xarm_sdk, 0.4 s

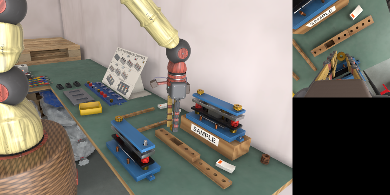R 573 -20 154, 1 0 -100, -18 -98 0, 30. Base. Camera 248 -696 570, 28 88 -38, 96 -29 2
arm.set_servo_cartesian([572.8, -20.0, 154.5, -179.8, -0.8, -10.5])
arm.set_gripper_position(196)
base.move(0.0, 0.0, 0.0)

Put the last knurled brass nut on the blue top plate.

arm.set_servo_cartesian([482.3, -58.8, 193.8, -180.0, -0.1, -8.7])
arm.set_gripper_position(123)
